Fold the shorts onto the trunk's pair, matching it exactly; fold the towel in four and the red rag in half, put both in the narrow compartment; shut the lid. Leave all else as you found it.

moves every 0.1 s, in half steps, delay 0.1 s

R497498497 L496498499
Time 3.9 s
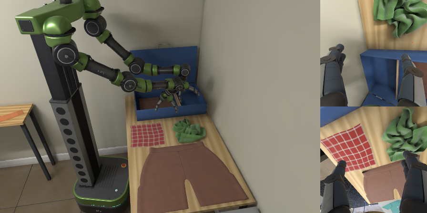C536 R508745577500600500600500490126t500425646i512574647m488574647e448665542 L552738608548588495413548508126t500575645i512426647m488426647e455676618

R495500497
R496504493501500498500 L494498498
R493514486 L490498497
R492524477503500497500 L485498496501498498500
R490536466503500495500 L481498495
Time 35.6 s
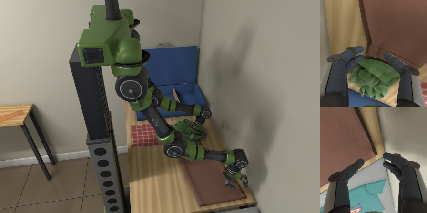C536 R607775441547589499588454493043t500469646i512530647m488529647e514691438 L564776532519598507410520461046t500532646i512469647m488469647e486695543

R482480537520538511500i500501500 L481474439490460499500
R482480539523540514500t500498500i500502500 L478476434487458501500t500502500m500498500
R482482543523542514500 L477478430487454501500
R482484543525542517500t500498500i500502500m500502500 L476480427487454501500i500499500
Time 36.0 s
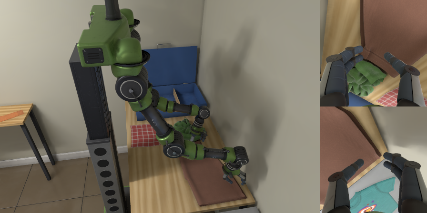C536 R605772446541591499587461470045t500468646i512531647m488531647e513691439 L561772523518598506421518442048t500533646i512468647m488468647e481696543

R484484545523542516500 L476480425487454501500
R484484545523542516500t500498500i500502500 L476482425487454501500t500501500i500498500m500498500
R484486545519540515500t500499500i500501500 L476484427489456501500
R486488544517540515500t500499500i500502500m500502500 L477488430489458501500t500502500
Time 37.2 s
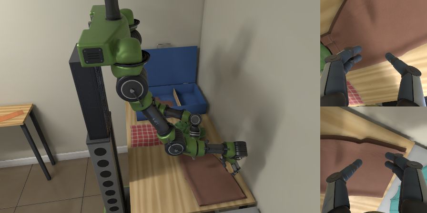C536 R599769465519598502556490418052t500465646i512534647m488534647e515690442 L552768492511599503474506404054t500536646i512465647m488465647e471699540

R492502539502534515500 L479504447494466507500
R494500538503532513500t500499500i500501500 L481504447494468507500
R494500538503532513500 L480504449496470507500
R495500536501530513500t500499500i500501500 L482504452497470505500t500501500i500499500m500499500
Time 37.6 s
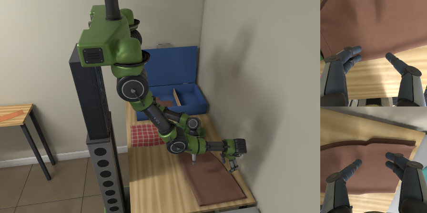C536 R598769472510600500539496408055t500464646i512535647m488535647e517689444 L548768482506600502494502400055t500537646i512465647m488464647e470699538

R495500534501528511500 L483504456497472505500
R494502530501524511500t500499500i500501500m500501500 L485504461497476505500
R495500526502520509500 L486504465497480505500
R496500522502518507500t500499500i500501500 L489502470497484503500i500499500m500499500
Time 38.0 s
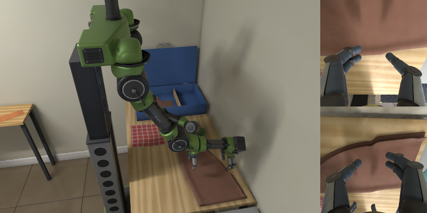C536 R598769477504600499526498403056t500463645i512536647m488536647e518688446 L546769476502600501508501400056t500537646i512464647m488464647e470699537

R495500517501514504500i500501500 L491502479499486504500
R497500512501510504500 L493500486
hold
L497500495498498499500
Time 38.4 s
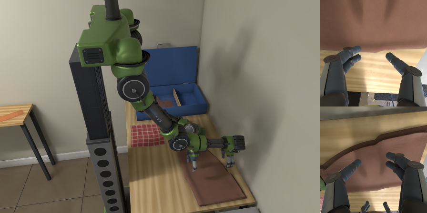C536 R597770480500600500517500402057t500462645i512536647m488536647e519688447 L545770472500600501516501401057t500537646i512464647m488463647e471698536

R498498501
hold
L498498501
hold
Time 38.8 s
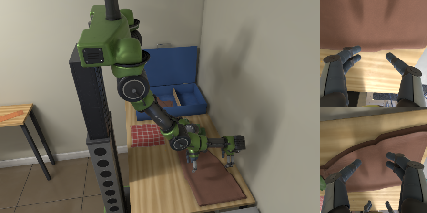C536 R597770480500600500517500401057t500462645i512536647m488536647e519687447 L545770471500600500517500401057t500537646i512464647m488463647e471698536

R498502501 L498502501
R498516501e502516501 L498516501e502518499
R498534501e502536501 L498536499e502536499
R498550499e502552501 L498552499e502552499
R498556499e502558501 L498556499e502558499
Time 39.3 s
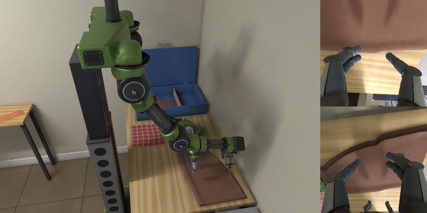C536 R597773480500600500517500401057t500462645i512536647m488536647e519689447 L545773471500600500517500401057t500537646i512464647m488463647e471700536

R498550499e502552501 L499548502e502552499
R498534501e502538501 L498532501e502538499
L498516501
hold
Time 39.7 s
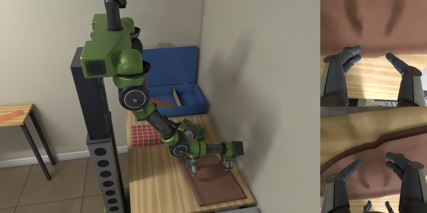C536 R597781480500600500517500401057t500462645i512536647m488536647e519698447 L545781471500600500517500401057t500537646i512464647m488463647e471709536

hold
hold
R498498499
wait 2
R498502499 L498502499
R496506501 L498506499
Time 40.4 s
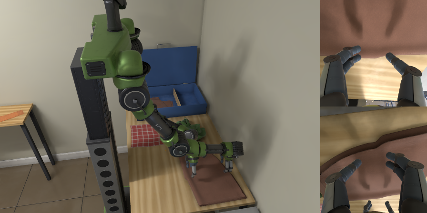C536 R597781480500600500517500401057t500462645i512536647m488536647e519699447 L545781471500600500517500401057t500537646i512464647m488463647e471710536

R496512501 L498512499
R494518500 L498518501
R492524500 L498524501
R492526500 L499528502
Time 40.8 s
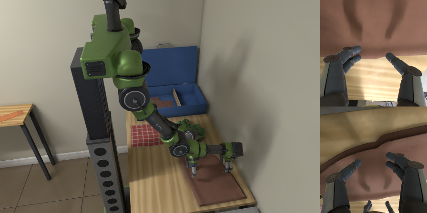C536 R597783480499600500517500401057t500462645i512536647m488536647e520698447 L545783471500600500516500401057t500537646i512464647m488463647e471710536

R490528499 L499528502
R492528500 L498530501
R492526500 L498528501
R492522498 L498524501
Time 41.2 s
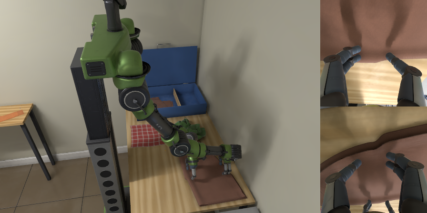C536 R596787480500600500517500401057t500462645i512536647m488536647e520698447 L545787471500600500517500401057t500537646i512464647m488463647e472709535

R494516498 L498518499
R494512498 L498512499
hold
hold
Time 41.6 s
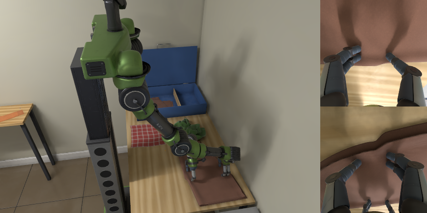C536 R595791480500600500517500401057t500462645i512536647m488536647e521697447 L545791471500600500517500401057t500537646i512464647m488463647e473709534

R498500501
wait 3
Rm500501499
hold
R498500499498500499500 L498502501502500501500i500499500
R498502499
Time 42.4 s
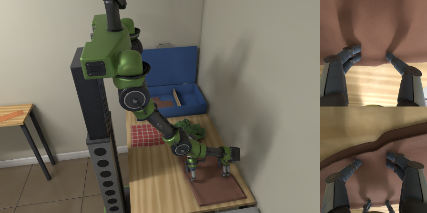C536 R595791480500600500517500401057t500462645i512537647m488537646e522697447 L545791471500600500517500401057t500537646i512463647m488463647e473709534

R498504501496500499500 L498504499504500501500
R498504501496500499500 L498506499
R498506501496500499500i500501500m500500501 L498506499t500501500
R498506499496500499500 L498506501502500501500
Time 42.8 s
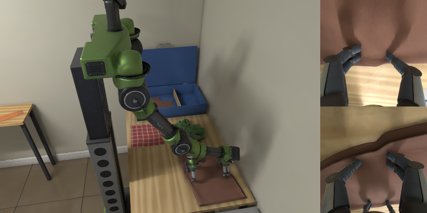C536 R595792480500600498517498401057t500462645i512537646m488537646e522697448 L545792471500600502516502401057t500537646i512463647m488463647e473709534

Rt500499500 L498506501
hold
Li500499499
Rt500501500i500499500m500498500 Lt500499500i500501500m500502500
Rt500503500i500498500 Lt500497500i500502500
Rt500507499i500495499m500495499 Lt500494499i500505500m500505499
R496504499t500510499i500492499m500492499 Lt500490498i500508499m500508499
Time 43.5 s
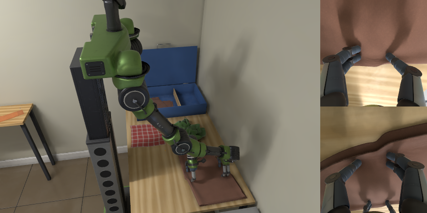C536 R595792480500600498517498401057t500463645i512537646m488536647e522697448 L545792471500600502516502401057t500537645i512463646m488463647e474709533

Rt500510499m500492499 Lt500490498i500508499m500508499
R496504499t500510499i500492500m500491499 Lt500490498i500509499m500509499
L498504501t500494500
Rt500504500m500496500 Lt500497501i500504500m500505500
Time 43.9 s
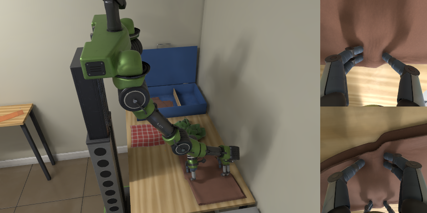C536 R595792480501600497517497401040t500472644i512530646m488529646e522697448 L545792471499600502517502401040t500527643i512470645m488469646e474709533

Rt500501501i500498500m500499500 Lt500500501m500502500
Rt500497501i500501500m500502500 Lt500504501i500499501m500499501
Rt500494502i500504501m500504501 Lt500507501i500497501m500497501
Rt500493501m500505501 Li500497501m500497501
Rt500492502i500504501 Lt500507501i500497501m500497501
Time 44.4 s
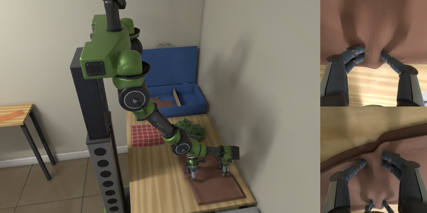C536 R595792480501600497517497401037t500474644i512528646m488528646e522697448 L545792471499600502516503401039t500527644i512471646m488471646e474709533

Rt500493501m500504500 Li500497501m500497501
Rt500493501i500503500m500503500 Lt500505501i500497501m500497501
Rt500497501i500500501m500500501 Lt500502501i500499501m500499501
Rt500502500i500497500m500498500 Lt500498500i500501500m500502500
Rt500507499i500494499m500494499 Lt500493499i500505499m500505499
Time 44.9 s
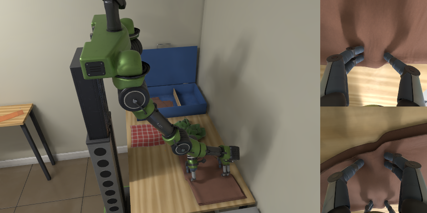C536 R595792480501600497517497401045t500469645i512531647m488531647e522697448 L545792471499600502517502401045t500532645i512470647m488470647e474709533

Rt500511498i500491498m500492498 Lt500489498i500508499m500508499
Rm500493499 Li500508499m500508499
Rt500509498i500492498m500493499 Lt500491498i500509498m500509498
Rt500505500i500495500 Lt500495499i500507499m500507499
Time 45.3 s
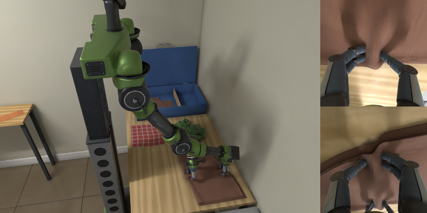C536 R595792480501600497517497401031t500477644i512525646m488525645e522697448 L545792471499600502517502401032t500524644i512475646m488475646e474709533

Rt500502500m500497500 Lt500497500i500504500m500504500
Lt500499501
Rt500500501m500499501
Li500502500m500502500
Rt500504499i500496499m500496499 Lt500495499i500505499m500505499
Rt500507499i500493499m500494499 Li500506499m500506499
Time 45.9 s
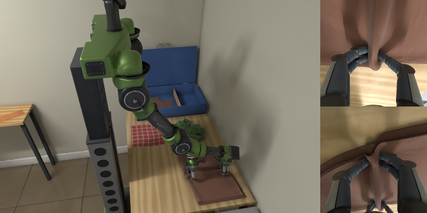C536 R595792480501600497517497401024t500481644i512521646m488521646e522697448 L545792471499600502516503401023t500520644i512480645m488480645e474709533

Rt500512496i500489497m500490497 Lt500490497i500510498m500510498
Rt500511496i500489497m500490497 Lt500489496i500510498m500510498
Rt500511496i500489497m500490497 Lt500488495i500511497m500511497
Rm500492498 Lm500509497
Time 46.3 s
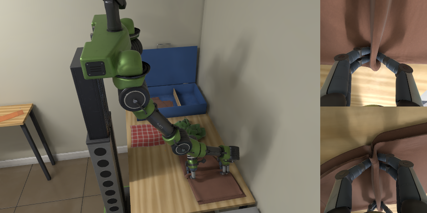C536 R595792480500600497517497401009t500488642i512515644m488515644e522697448 L545792471499600502516503401009t500513642i512487644m488486644e474709533

Rt500509497i500491497m500492498 Lt500492498i500508498m500508498
Rt500509497m500492498
Rt500512495i500489496m500489496 Lt500489496i500512496m500511496
Ri500488496 Lt500488495i500513495m500512495
Rt500516492i500485494m500485494 Lt500485493i500515494m500515494
Ri500484494 Li500516494
Lt500484492i500517493m500516493
Rt500516491m500485494
Rt500517491
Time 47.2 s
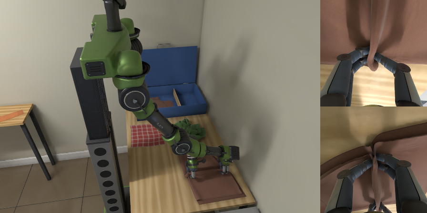C536 R595792480501600497517497401003t500492642i512512645m488512644e522697448 L545792471499600502517502401002t500508641i512489645m488490645e474709533

hold
Ri500484493
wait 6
R496500499 L498502501
R496490499e504484501 L498492501e500488500
R496474499e504468501 L498476501e500470500
R498454501e504452501 L498454501e500454500
R498436501e498446499 L498436501e498446501
R498430501m500485494e498444499 L498432501m500516493e498444501
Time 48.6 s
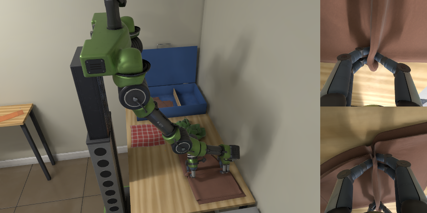C536 R595789480500600497517497401003t500492642i512511645m488512644e522694448 L545789471499600502517503401002t500508641i512489645m488490645e474705533

R496432501e500444500 L496436501e500442500
R498436499e504440501 L498440501i500517492e502442499
R498440499e504440501 L498440499e502442499
R500446500e508438502 L500446500e502442499
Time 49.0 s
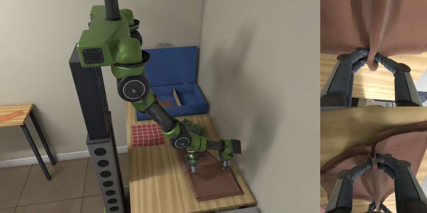C536 R595779480500600497517497401003t500492642i512511645m488511645e521685448 L544779471499600502516502401002t500508641i512489645m488490645e473697534

R500458500e514436504 L498456499e505444495
R498474501e514454504
hold
hold
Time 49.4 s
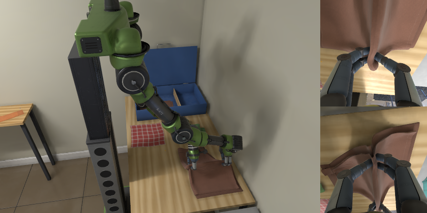C536 R595772480500600497517497401003t500492642i512511645m488511645e522676448 L545772471499600502517502401002t500508641i512489645m488490645e474688533

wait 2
L498498501
hold
R498494499 L498496501
R498490501 L498490501
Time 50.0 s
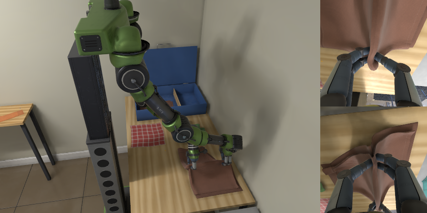C536 R595771480500600497517497401003t500492642i512511645m488511645e522676448 L545771471499600502516503401002t500508641i512489645m488490645e474687533

R498480501 L498482501
R495472503 L495472503
R495460503 L493462504
R493452504502500501500 L493452504
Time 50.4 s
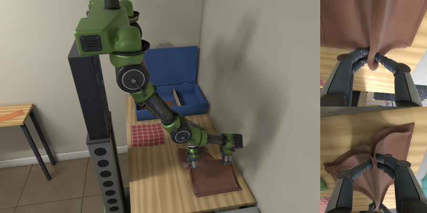C536 R595769480500600497517497401003t500492642i512511645m488511645e520676448 L544769471499600502516502401002t500508641i512489645m488490645e473688534

R491444504 L493444504498500499500
R490438506 L490440506
R490434506502500501500 L490434508498500499500
R490428508 L490430508
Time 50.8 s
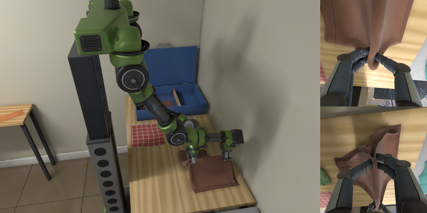C536 R594760481500600498517498401003t500492642i512511645m488511645e516679447 L544760472500600502516502401002t500508641i512489645m488490645e470688536

R488426507502500501500 L488428507498500499500
R488424507502500501500 L488426507
R488426507 L488426507
R487428509502500501500 L485426509
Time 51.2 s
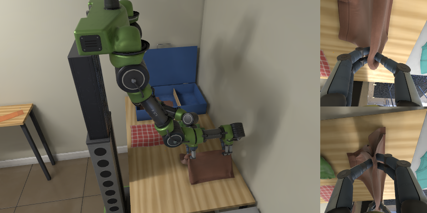C536 R592749482500600499517499401003t500492642i512511645m488511645e512681446 L542749473500600501516501401002t500508641i512489645m488490645e467689538

R485430509 L485430509
R485432509 L485432509
R482436512 L483436510
R480438513 L480438513
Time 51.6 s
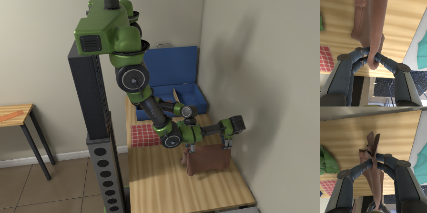C536 R590738483500600500517500401003t500492642i512511645m488511645e509682446 L540738474500600500516500401002t500508641i512489645m488490645e465689539

R475436518 L475436518
R469432523 L469434523
R463430530 L461430529
R456430532 L456430532
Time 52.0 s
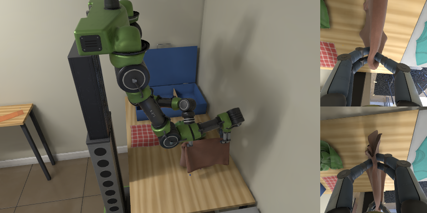C536 R587728486500600500517500401003t500492642i512511645m488511645e507683447 L537728477500600500516500401002t500508641i512489645m488490645e463690541

R453430535 L452430535
R451428537 L451430537
R450430539 L450432539
R451432537 L450434539
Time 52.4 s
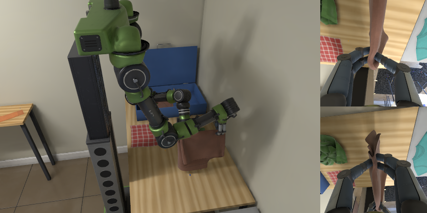C536 R579716492500600500517500401003t500492642i512512645m488511645e503684448 L529716483500600500516500401002t500508641i512489645m488490645e457690545

R452438535 L451438537
R454442533 L454442533
R459450531 L459450531
R464458526 L464458526
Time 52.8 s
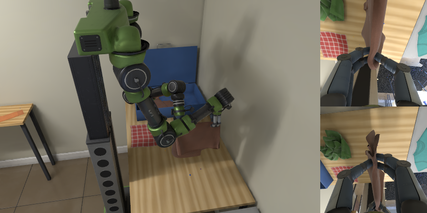C536 R573708497500600499517499401003t500492642i512511645m488511645e502685449 L522708488500600500516500401002t500508641i512489645m488490645e454690547

R472468520 L472466520
R480476513 L478476513
R487484509 L486486507
L493492504
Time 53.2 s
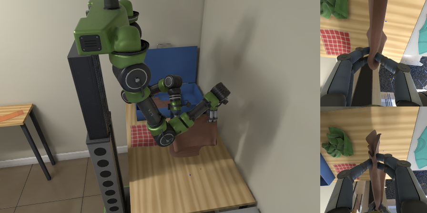C536 R569703500500600499517499401003t500492642i512512645m488511645e501685451 L518703492500600500517500401002t500508641i512489645m488490645e452690548

L496496501
hold
hold
hold
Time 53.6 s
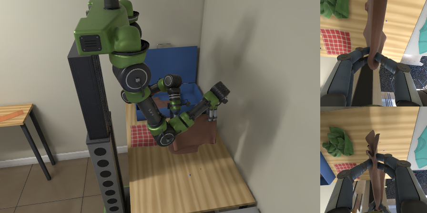C536 R568702501500600500517500401003t500492642i512511645m488511645e501685451 L518702492500600501516501401002t500508641i512489645m488490645e452690548

hold
hold
hold
hold
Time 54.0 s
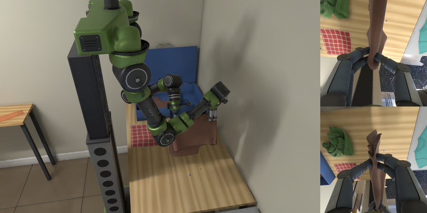C536 R568702501500600500517500401003t500492642i512512645m488511645e501685451 L518702492500600501516501401002t500508641i512489645m488490645e452690548

hold
hold
hold
hold
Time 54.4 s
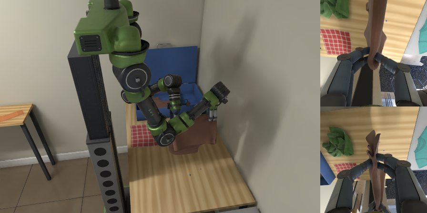C536 R568702501500600500517500401003t500492642i512511645m488511645e501685451 L518702492500600501516501401002t500508641i512489645m488490645e452690548

hold
hold
hold
hold
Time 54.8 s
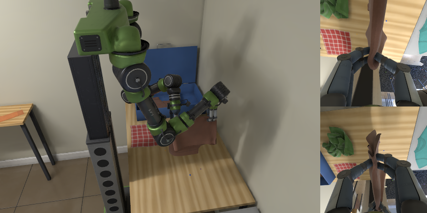C536 R568702501500600500517500401003t500492642i512512645m488511645e501685451 L518702492500600501516501401002t500508641i512489645m488490645e452690548

hold
hold
B499502500
B498508500
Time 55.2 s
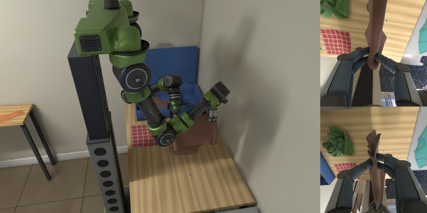C536 R568702501500600500517500401003t500492642i512512645m488511645e501685451 L518702492500600501516501401002t500508641i512489645m488490645e452690548

B496517500
B494525500
L494498509498500499500 B491533500
B489541501
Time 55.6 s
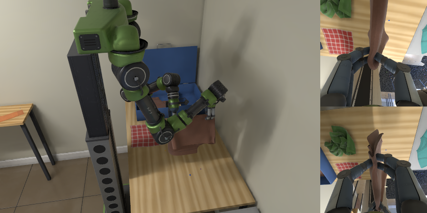C536 R566702507500600500517500401003t500492642i512512645m488511645e499685457 L515702498500600501516501401002t500508641i512489645m488490645e449690554

L495498505 B487549501
R495498503 B486554501
B484559500
B483563501
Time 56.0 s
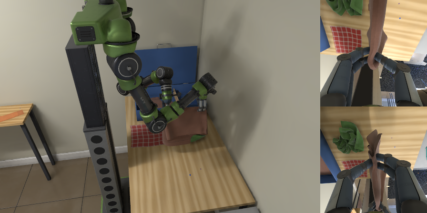C536 R556702527500600500517500401003t500492642i512511645m488511645e491685474 L506702518500600500517500401002t500508641i512489645m488490645e441690572

B483567501
B482569501
B482570500
B481570501
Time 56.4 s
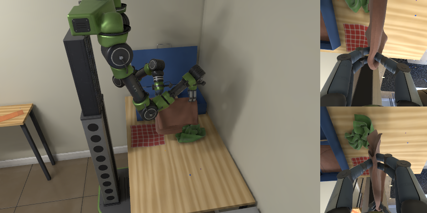C536 R545702553500600500517500401003t500492642i512512645m488511645e479685500 L495702544500600500517500401002t500508641i512489645m488490645e430690597

B482570501
L498498499 B482568501
B483565501
B484560501
